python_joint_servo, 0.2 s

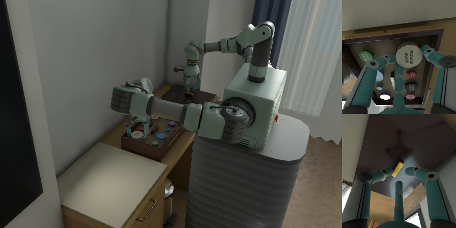R joints 93 70 -106 86 -116 92 -102, 465 -509 71, 0 0 -100, 0 -100 0, 32, tips 0 -24 147, 21 12 146, -20 12 147. L joints 96 15 -110 96 120 -83 -54, 477 29 72, -3 -1 -100, 91 40 -3, 42, tips 0 59 147, 12 -8 147, -12 -7 147. Torso joints 361. Base. Camera -150 1165 985, 34 -78 -52, -90 -42 5
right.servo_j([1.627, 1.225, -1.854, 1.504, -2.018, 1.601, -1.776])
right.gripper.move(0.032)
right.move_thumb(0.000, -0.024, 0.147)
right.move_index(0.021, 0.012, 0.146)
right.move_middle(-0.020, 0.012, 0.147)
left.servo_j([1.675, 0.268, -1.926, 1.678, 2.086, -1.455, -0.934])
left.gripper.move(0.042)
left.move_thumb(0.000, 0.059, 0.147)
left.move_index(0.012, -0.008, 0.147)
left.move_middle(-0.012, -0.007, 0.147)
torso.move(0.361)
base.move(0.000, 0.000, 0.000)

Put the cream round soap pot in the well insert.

right.move_index(0.021, 0.013, 0.147)
right.move_middle(-0.020, 0.012, 0.146)
left.servo_j([1.663, 0.267, -1.929, 1.678, 2.070, -1.448, -0.933])
left.gripper.move(0.027)
left.move_thumb(0.000, 0.054, 0.147)
left.move_index(0.011, -0.005, 0.146)
left.move_middle(-0.011, -0.005, 0.146)
